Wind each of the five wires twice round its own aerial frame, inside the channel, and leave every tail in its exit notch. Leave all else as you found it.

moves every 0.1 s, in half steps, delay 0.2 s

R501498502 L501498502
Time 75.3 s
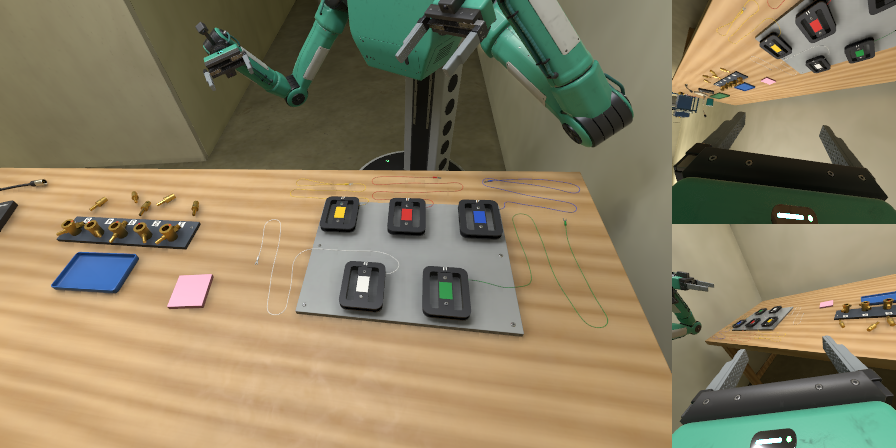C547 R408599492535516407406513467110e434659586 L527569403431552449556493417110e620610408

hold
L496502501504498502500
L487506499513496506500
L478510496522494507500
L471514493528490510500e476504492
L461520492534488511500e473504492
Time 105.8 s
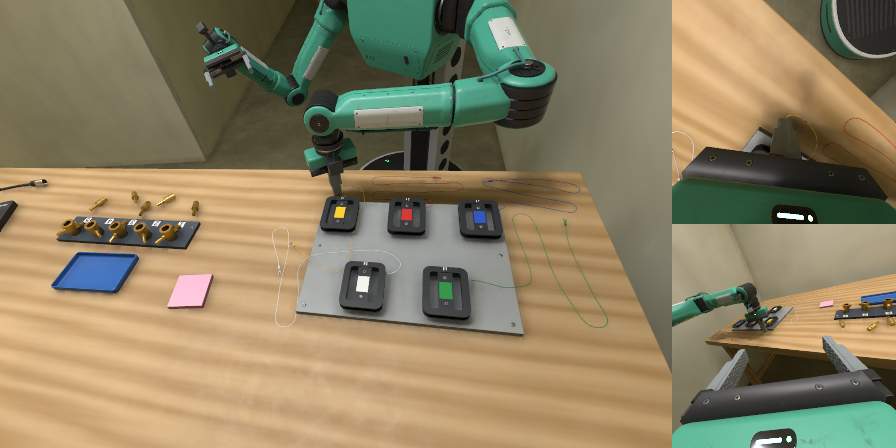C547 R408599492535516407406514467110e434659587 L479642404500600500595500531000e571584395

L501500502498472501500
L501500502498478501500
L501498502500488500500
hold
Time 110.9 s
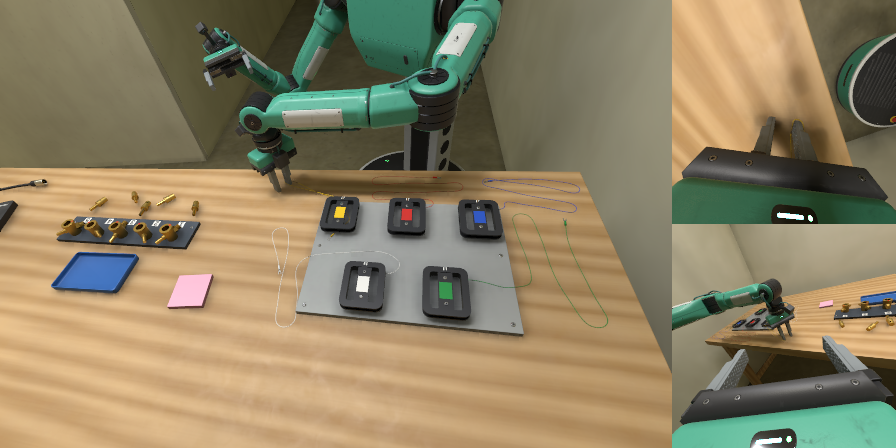C547 R408599492534516407406514467110e433659587 L442646418500600499572500570026e534587407

L517474486
L508454494
R503498501 L503446501
L503448501
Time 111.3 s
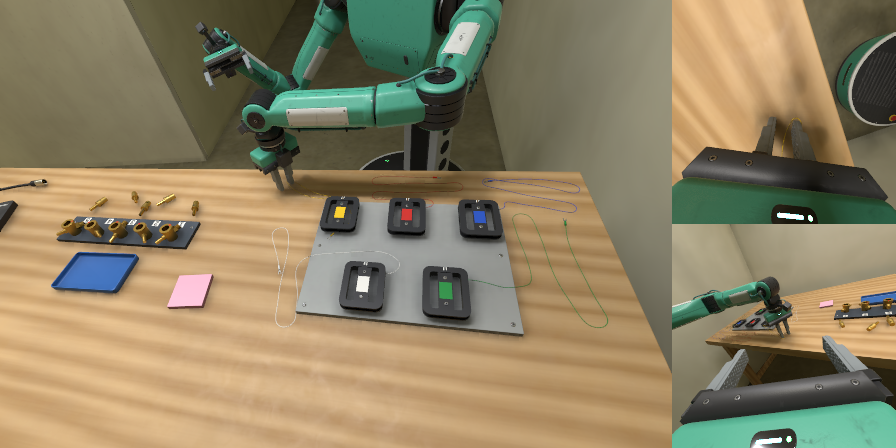C547 R408599492535516407406514467110e433659587 L445642417500600500571500570023e537587405

L503466501
L502484499
hold
hold
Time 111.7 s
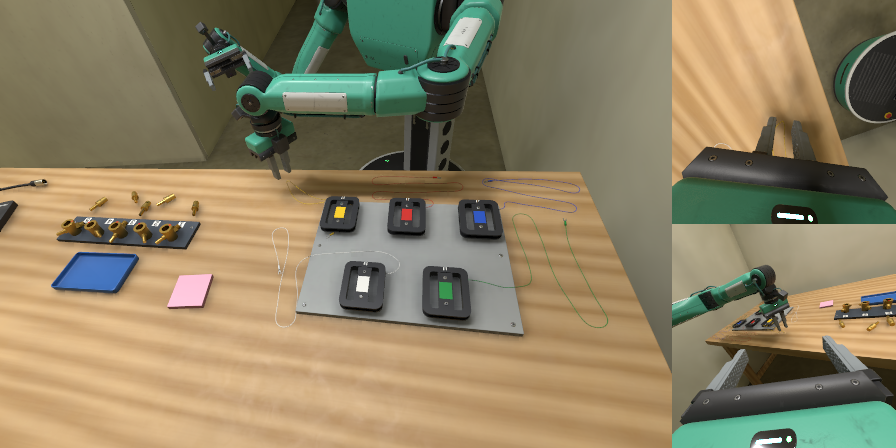C547 R408599492535516407406514467110e434659587 L445633417500600500571500570023e537582405

L503500501
R503498501
L503498501500502500500
L506496501500536500500
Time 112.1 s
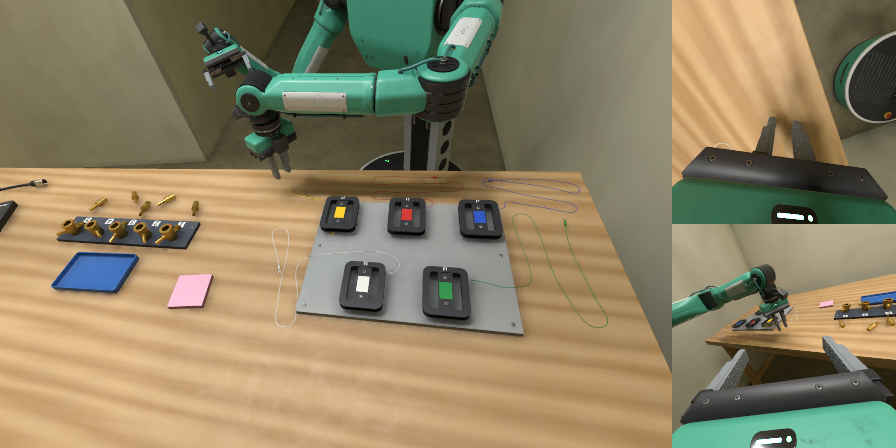C547 R408599492535516407406514467110e434659587 L445633416500600500571500570023e537582405

L509492503500576500500
L511490502500596500500
L513488501500602500500
L516488499500602500500
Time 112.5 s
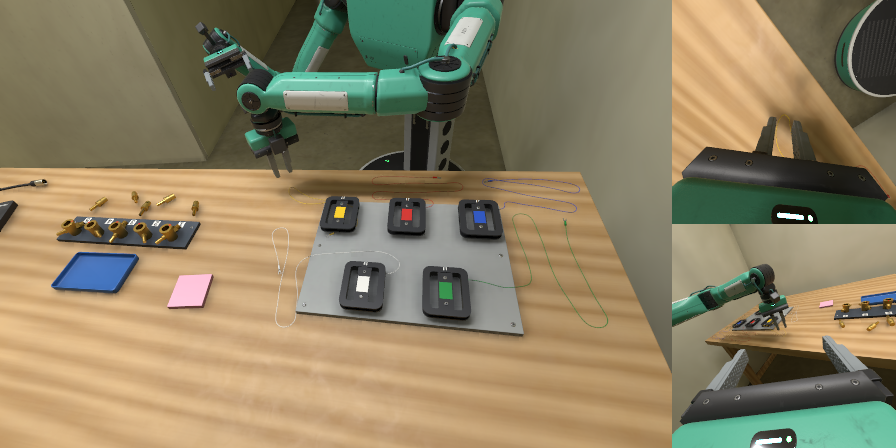C547 R408599492535516407406514467110e434659587 L446633417500600500592500538023e537581405

L517486496500602500500
L517488493500602500500
L516490492500602500500e510492493
L515492490500602500500e514490496
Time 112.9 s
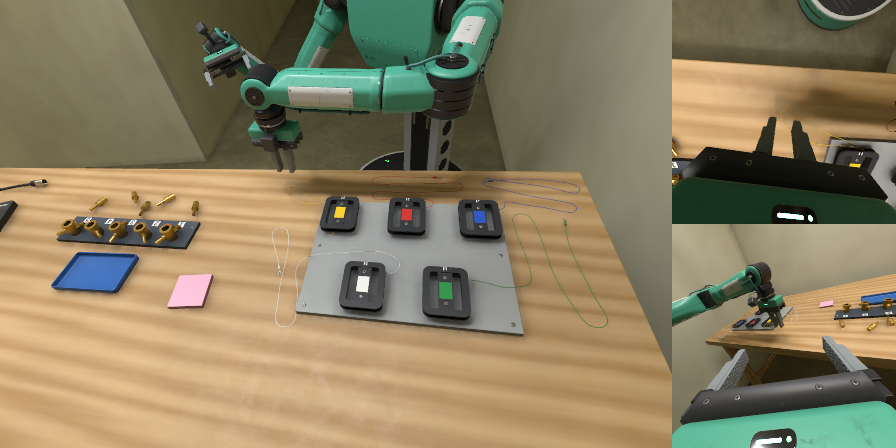C547 R408599492535516407406514467110e434659587 L449630416500600500592500462023e540580404

L516494487500602500500
L514498486499602498500
L512498485500602500500
L512498485500602500500
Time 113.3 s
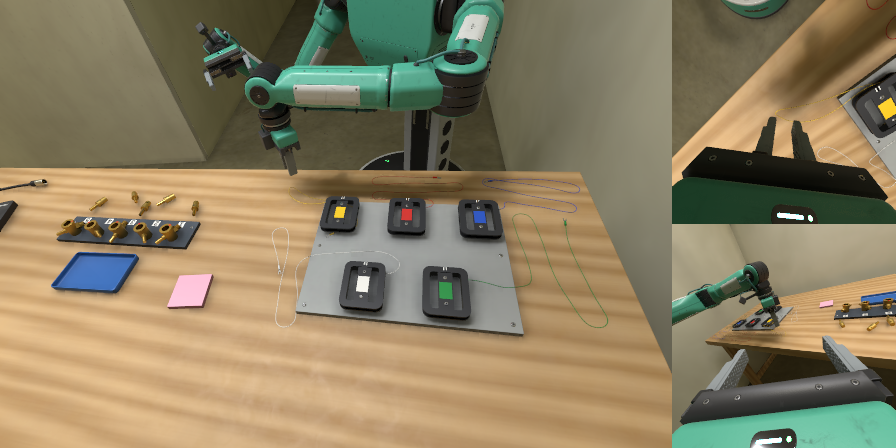C547 R408599492535516407406514467110e434659587 L452629413500600500538500408023e543578402

L512498485500602500500
L510498486500602500500
L507498486500602500500
L504500488500602500500
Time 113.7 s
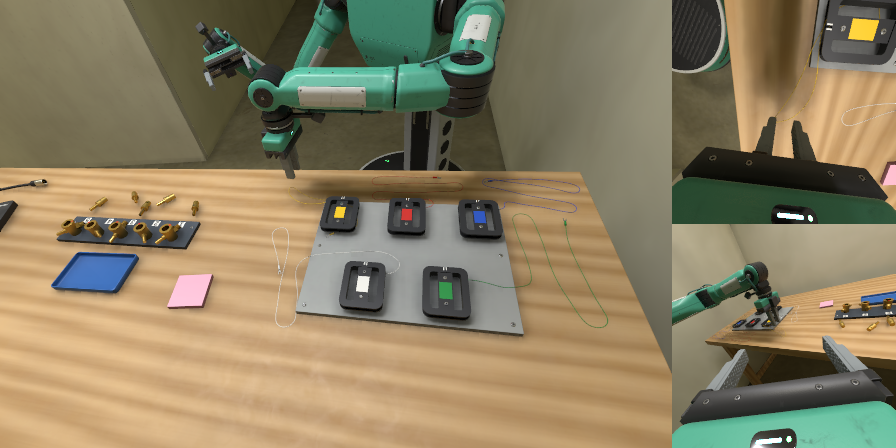C547 R408599492535516407406514467110e433659587 L454629410500600500462500407023e546579401

L503500491500602500500
L503500491500602500500
L503500493500602500500
L501500494499602498500
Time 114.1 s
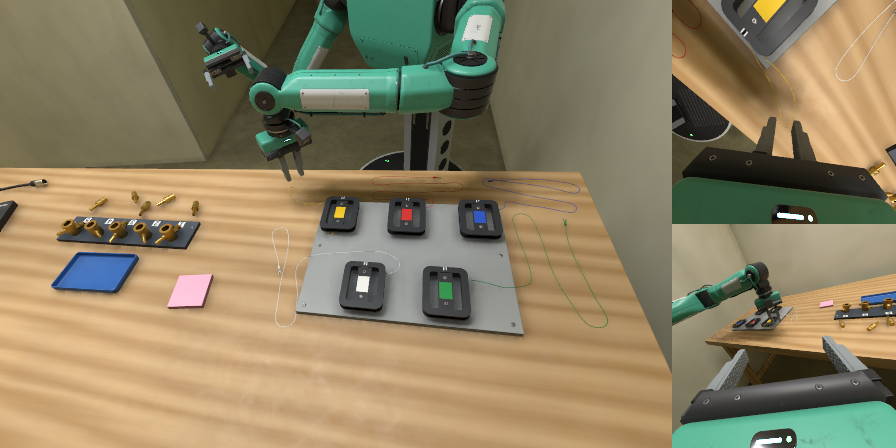C547 R408599492535516407406514467110e433659587 L454629407500600500408500461023e547579401

L501500497499602498500
L500500500500602500500
L498500501500602500500
L499500503500602500500e495492503
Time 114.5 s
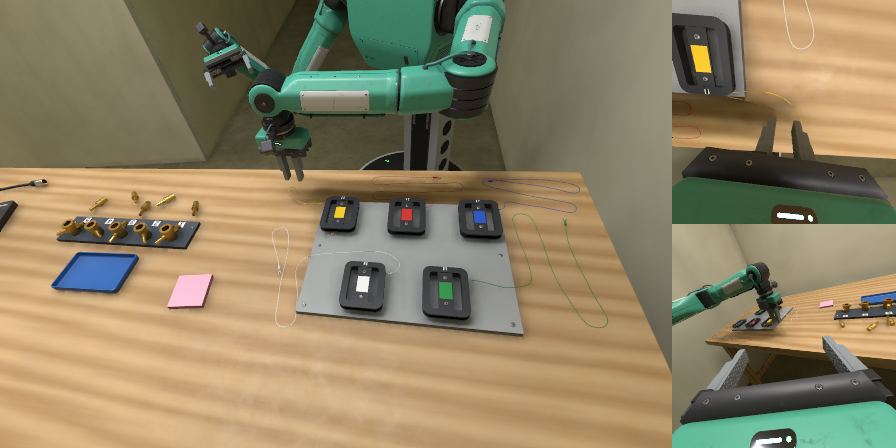C547 R408599492535516407406514467110e434659587 L454630406500600500407500538023e547579401

L501502504500600500500
L502500506500584500500
L502500506500566500500
L501500504500546500500
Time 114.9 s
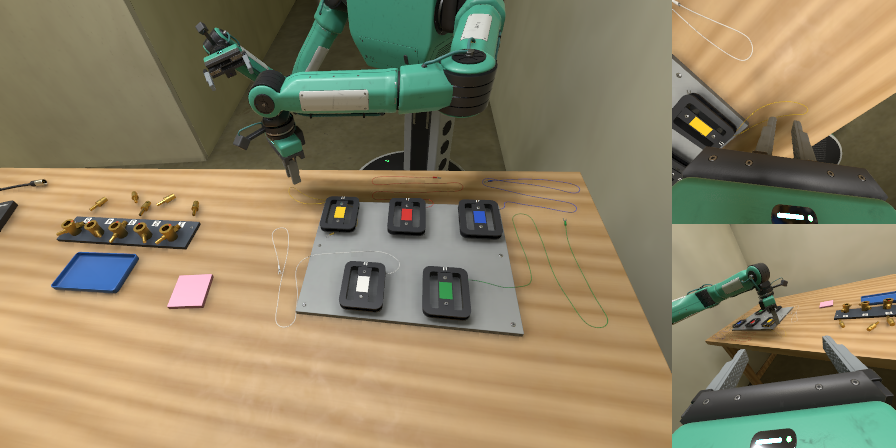C547 R408599492535516407406514467110e434659587 L454630407500600500459500591023e547578401

L501500502500528500500
L501498502500516500500
hold
L501498502500502500500
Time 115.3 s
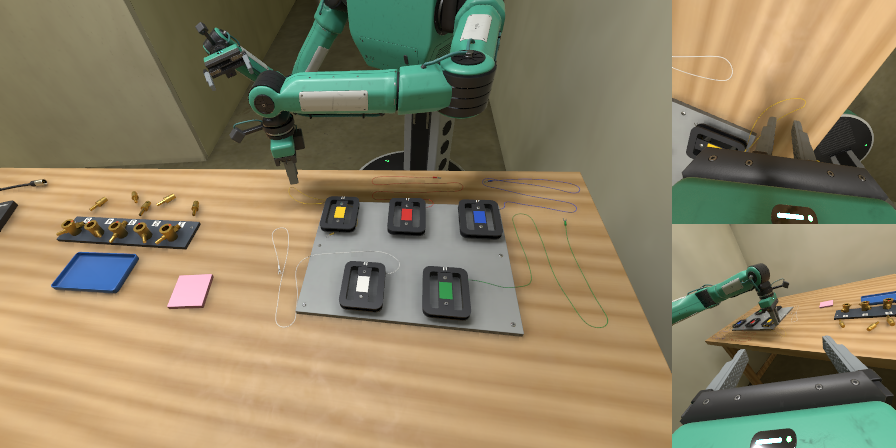C547 R408599492535516407406514467110e434659587 L454631407500600500489500599023e546579401

L503498501
hold
hold
L507504486498494501510
L513510469498486501500
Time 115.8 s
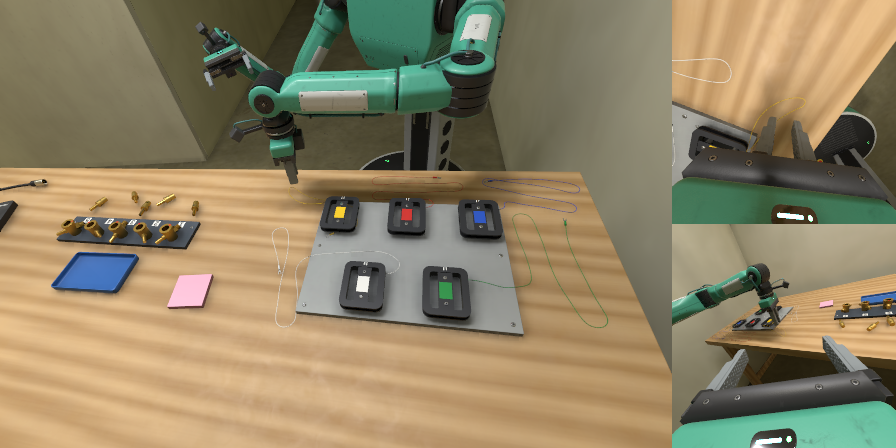C547 R408599492535516407406514467110e434659587 L454630407500600500491500600023e546579401

L516518463500486500500
L514524467500488500500
L509532477500492500500
L507538488500494500500
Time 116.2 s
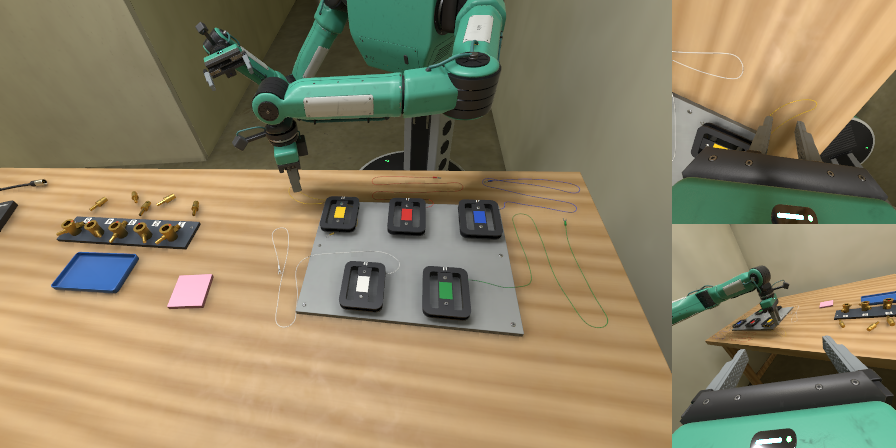C547 R408599492535516407406514467110e434659587 L456633402500600499483501599033e549580400

L504538495
L502530499
L501520502
L501516502
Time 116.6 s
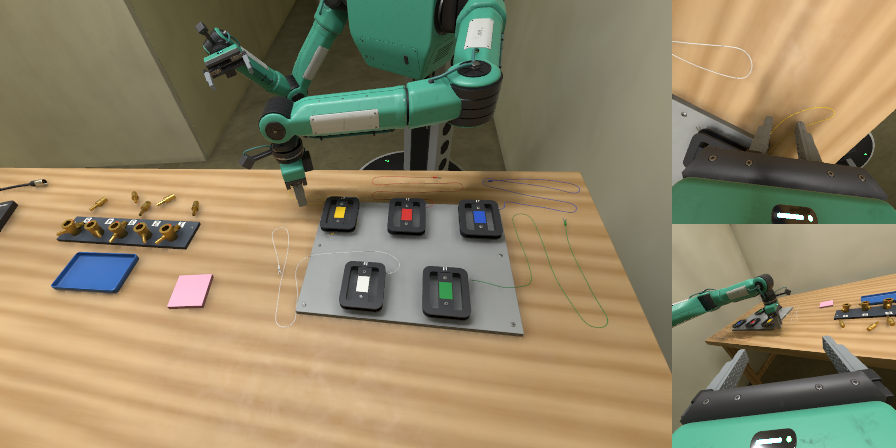C547 R408599492535516407406514467110e434659587 L457641398500600500479500598033e550584400

L501514502
L501512502
L503506501
L503506501500500500475
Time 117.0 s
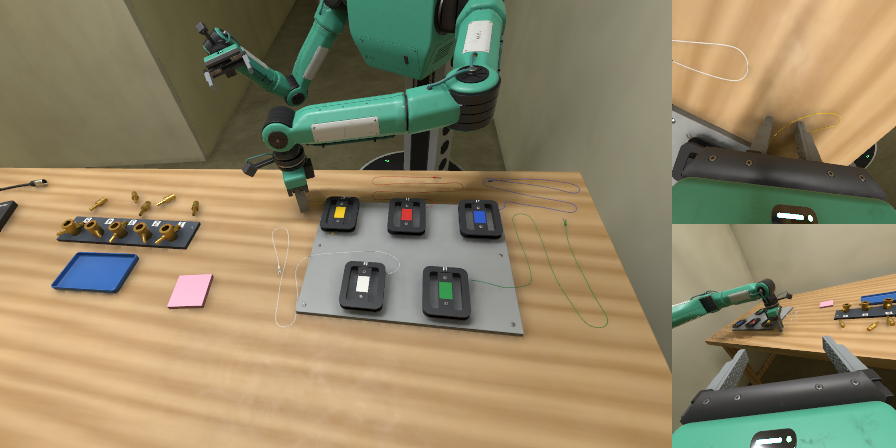C547 R408599492535516407406514467110e434659587 L457646398500600499479501598033e550586400

hold
hold
hold
L498506501
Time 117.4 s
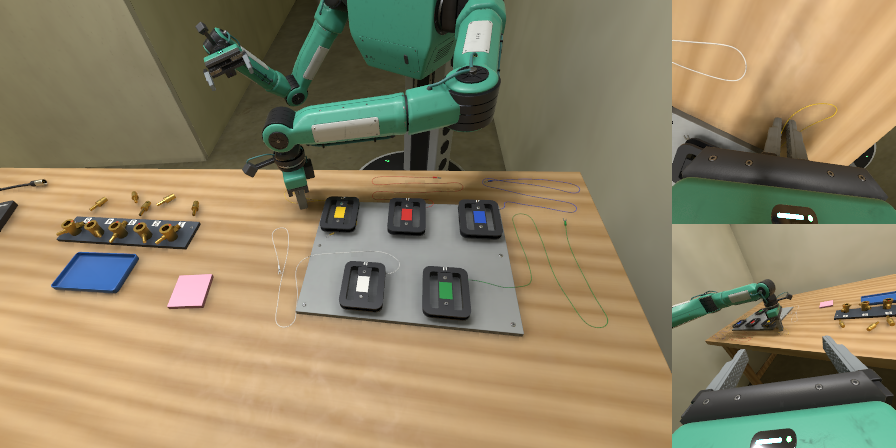C547 R408599492534516407406514467110e434659587 L457646399500600500479500598007e550586400

L492506506
L479504512
L463504517
L457504522500498500500
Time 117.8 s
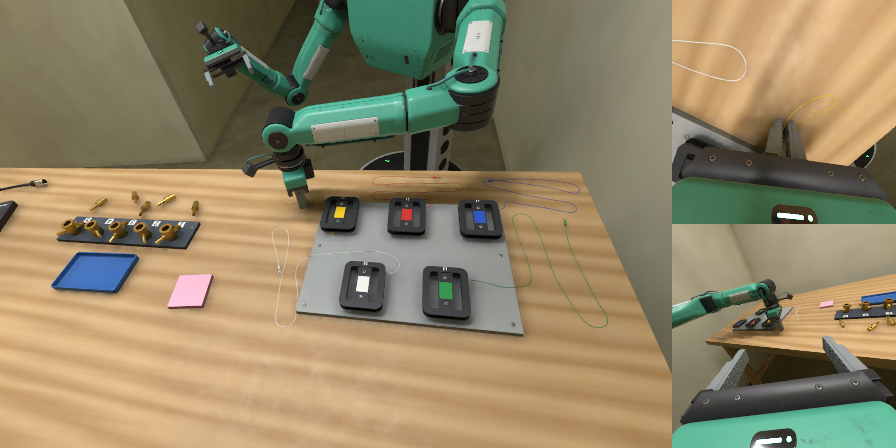C547 R408598492535516407406513467110e434659587 L457646399500600500479500598006e549586400

L456504524
L458504523498498501500
L458504523
L460504522501498502500
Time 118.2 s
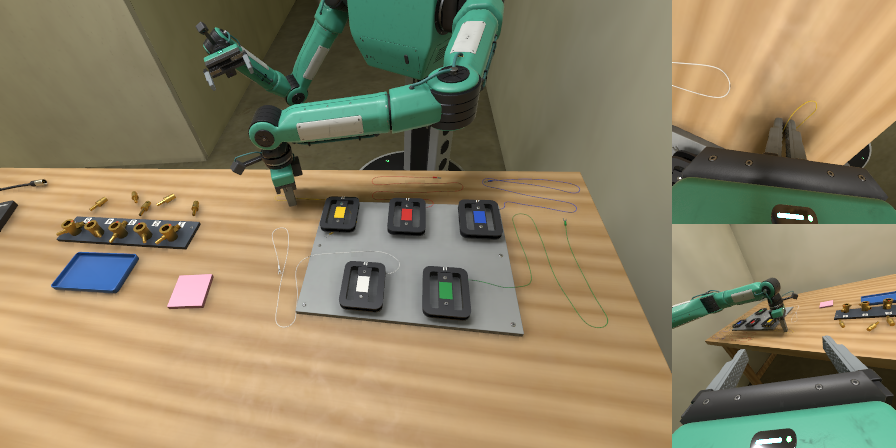C547 R408599492534516407406513467110e434659587 L448646403500600500478500598006e541586404

L457504522501498502500
L457504522
L458504523498498501500
L458504523
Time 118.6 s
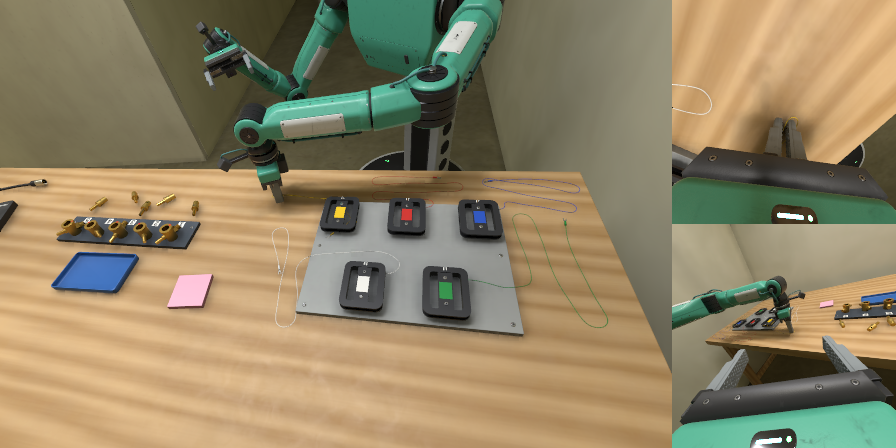C547 R408598492534516407406513467110e434659587 L439646407500600500476500597006e532586408

L458504521500498500500
L455504523
L453504524499498503500
L502500499500500500500
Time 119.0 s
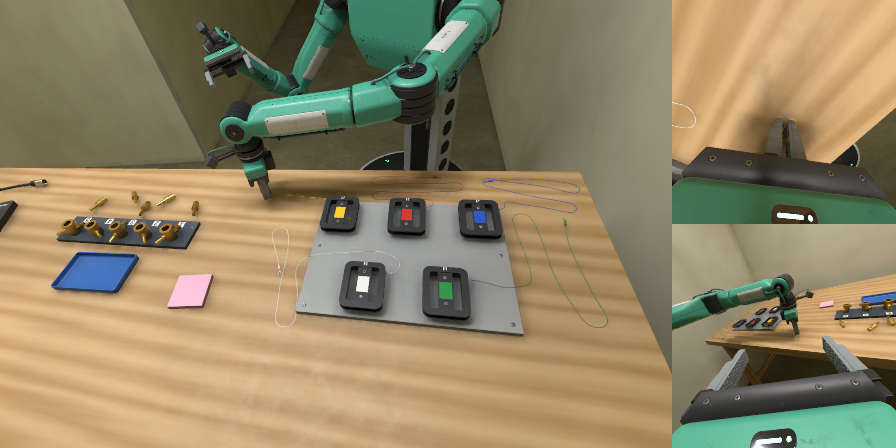C547 R408598492535516407406513467110e434659587 L431646411501600500475500597006e523586414

hold
L501500497
R503498501
hold
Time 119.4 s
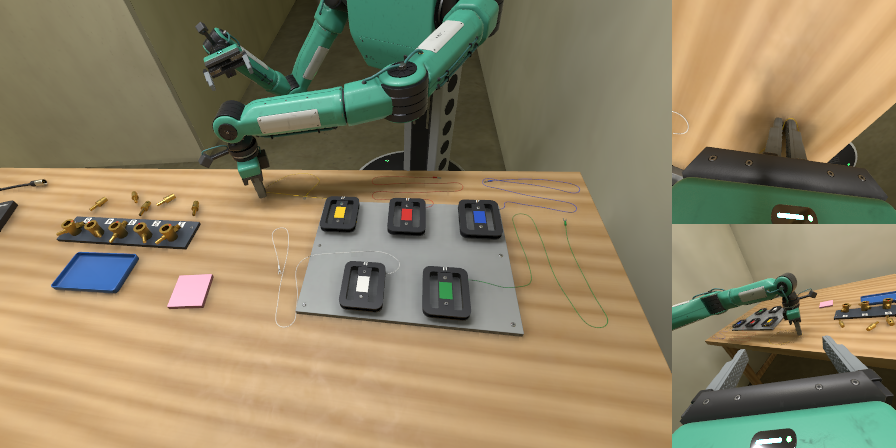C547 R408599492534516407406514467110e434659587 L428646413501600500475500597006e521586415

L502498499
hold
L503500498
L503502498499500503500
L500504500
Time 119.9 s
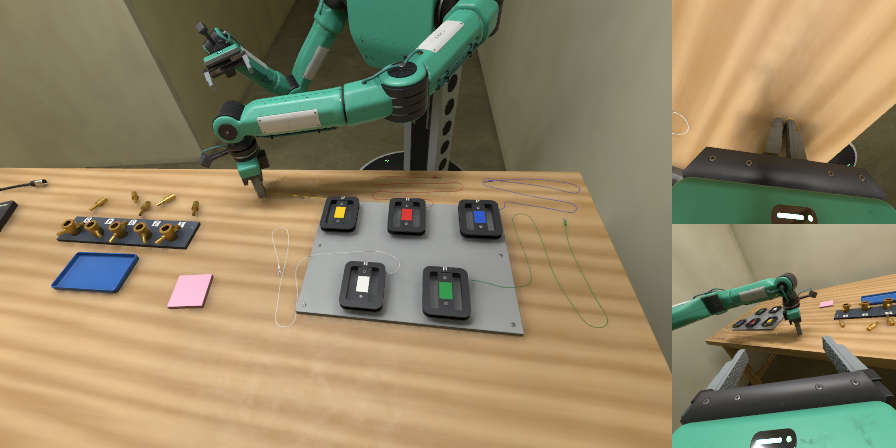C547 R408599492535516407406514467110e434659587 L428646413501600500475500597006e521586415

L495504503
L486506507500498500500
L471506514
R500500500 L463506520498498501500
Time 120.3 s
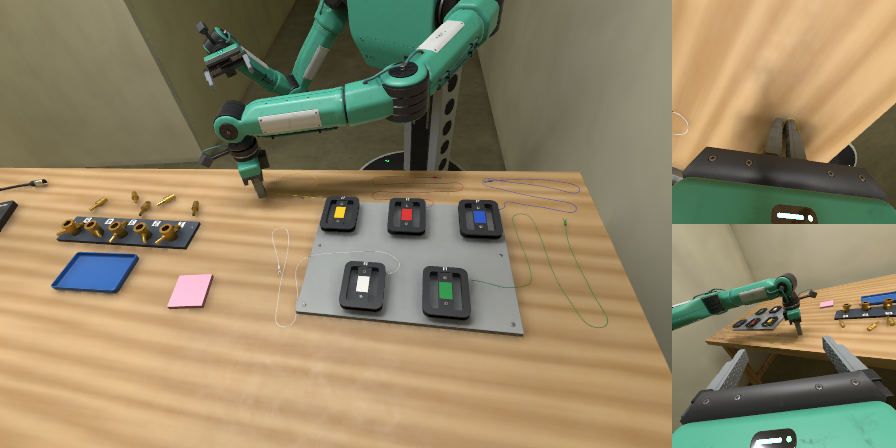C547 R408598492535516407406513467110e434659587 L428646413500600500475500597006e521586415

L461506521498496501500
L463506520
L458506521501496502500
L460506522
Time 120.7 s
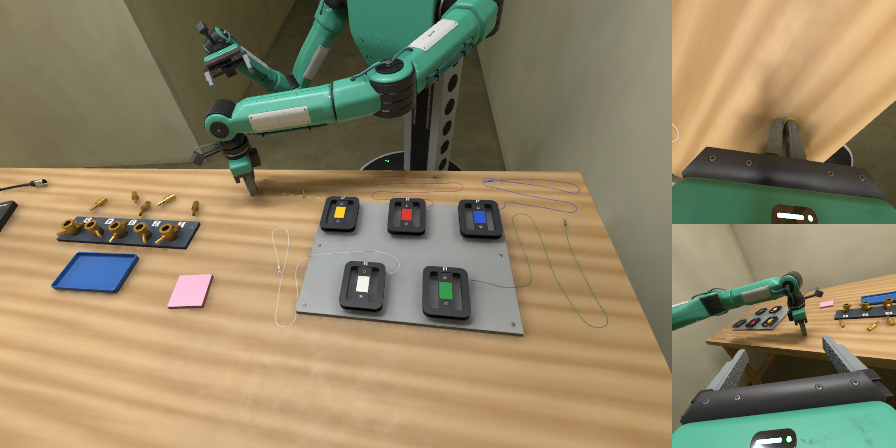C547 R408599492535516407406513467110e434659587 L422646416501600499473501596006e514586421

L460506522499498503500
L465506519499498503500
L503498498500500500500
L503498498500500500500
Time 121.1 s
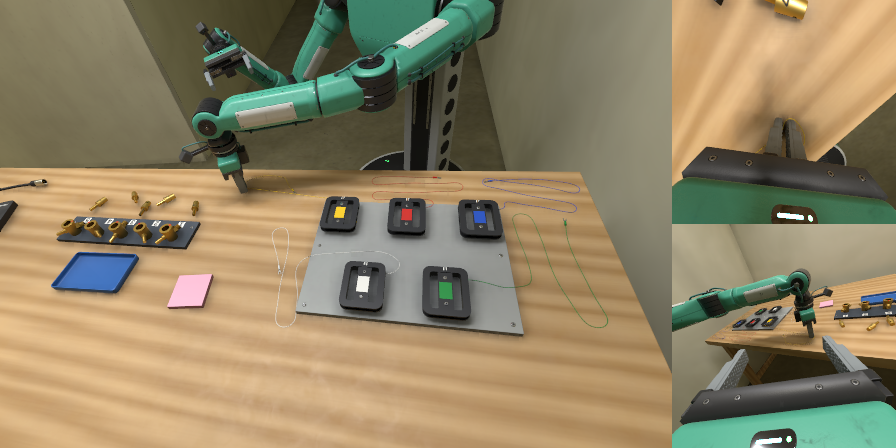C547 R408599492534516407406514467110e434659587 L414646420501600500472500596006e507586429

hold
R503498501
hold
hold
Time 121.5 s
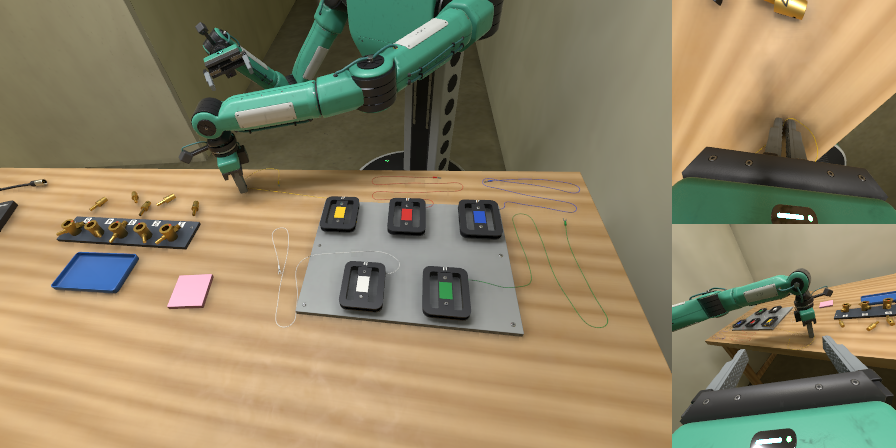C547 R408599492535516407406514467110e434659587 L414646420501600500472500596006e507586428

L502502499
L500504500499500503500
L495504503499498503500
L487504506
L479506512500498500500
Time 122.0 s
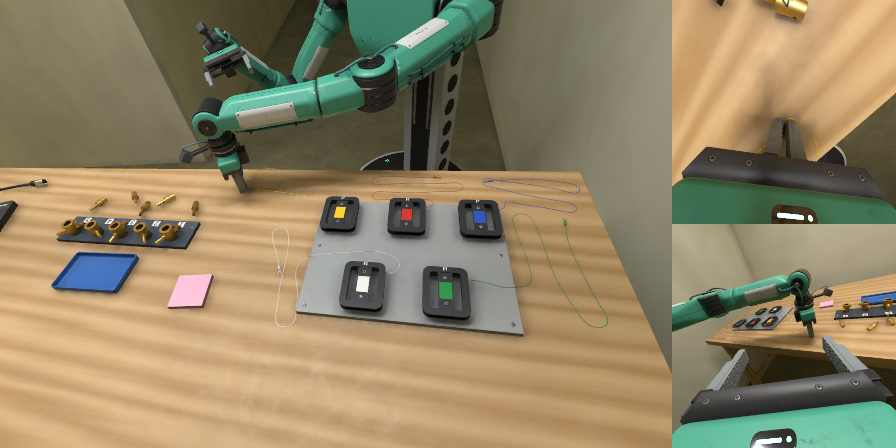C547 R408599492535516407406513467110e434659587 L414646419500600500472500596006e507586428

L476506514
R503498501 L483506511500498500500
L490504507500498500500
hold
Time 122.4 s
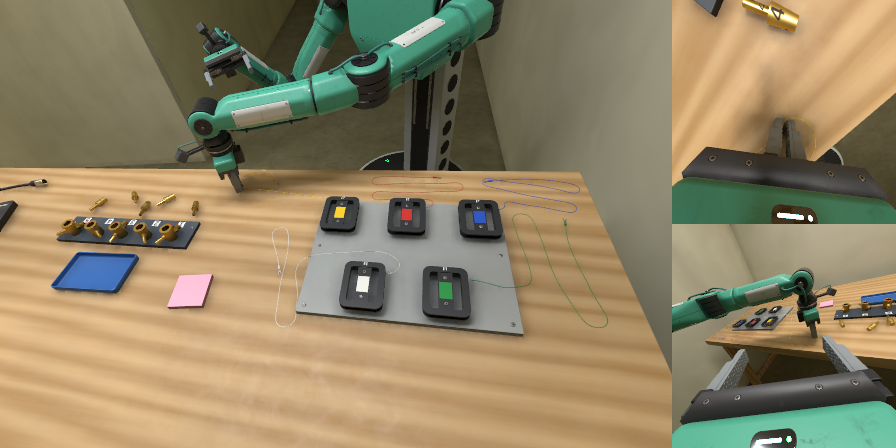C547 R408599492535516407406513467110e434659587 L411646421500600500470500595006e503586433

L499502503
L501502502498500501495
hold
hold
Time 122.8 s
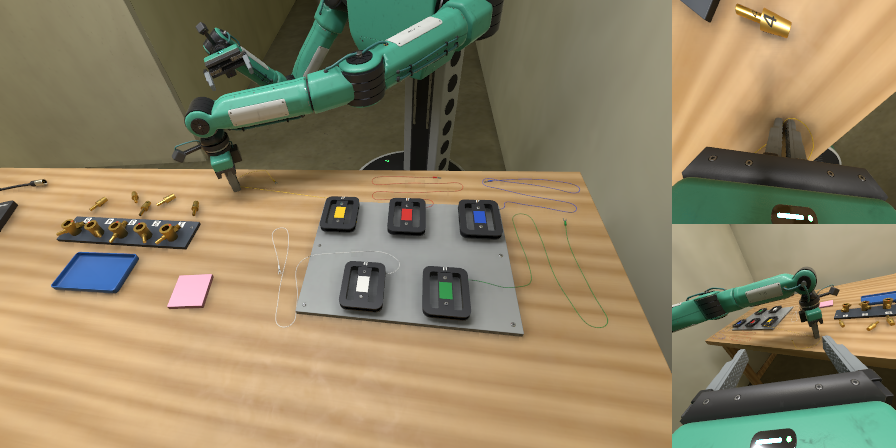C547 R408599492534516407406514467110e434659587 L409646422500600500469500595006e501586436

hold
L502502499
R502498499
hold
hold
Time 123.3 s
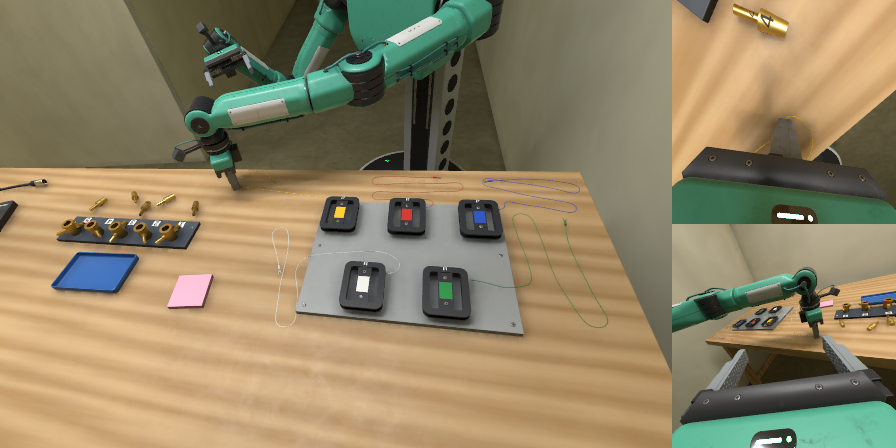C547 R408599492535516407406514467110e434659587 L409646422500600500470500595000e501586436

hold
L503502498
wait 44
L499490498500496500500
L496476501
L495466503501496502500
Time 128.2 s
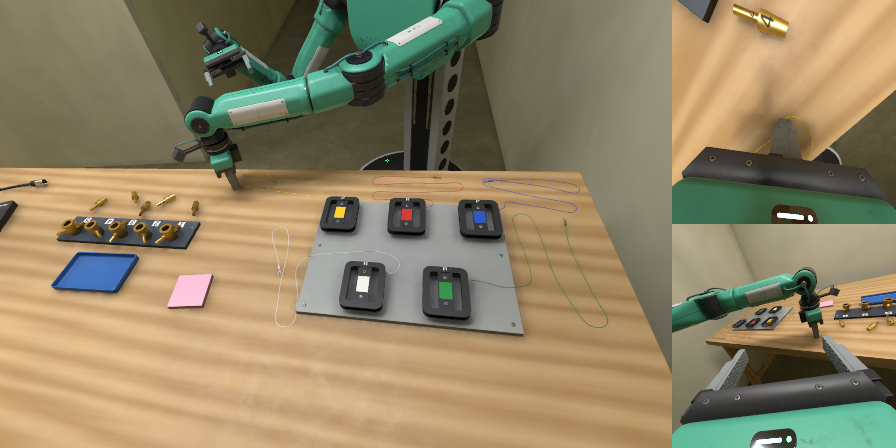C547 R408599492535516407406514467110e434659587 L409646422500600500469500595000e501586435

L497466507
L497466507
R503498501 L494468506
L494478506
